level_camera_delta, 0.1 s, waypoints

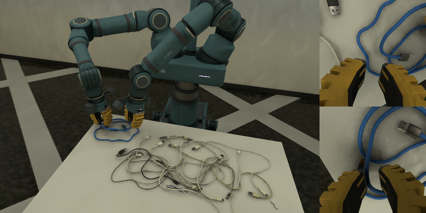R -214 569 775, 16 99 -4, 91 -16 -38, 19. L -88 540 740, -16 99 0, -56 -9 83, 20. Camera 611, 2 53 85, 100 -3 0

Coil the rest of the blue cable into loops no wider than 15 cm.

R494487501497494496498 L497500494498510499498
